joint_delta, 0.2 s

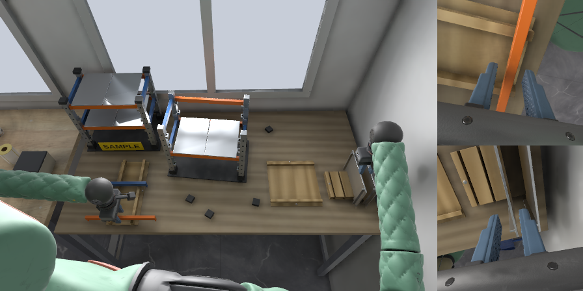R joints 8 54 5 94 49 -103 173, 651 -732 190, 1 -9 -100, 10 -99 9, 24. L joints 54 54 -99 130 -132 77 -1, 442 181 54, 0 0 -100, -100 -10 0, 32. Torso joints 911. Base. Camera 51 -285 1107, 58 9 -81, 11 -99 -3

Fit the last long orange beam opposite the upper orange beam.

L498496489490490488502500 B500500500
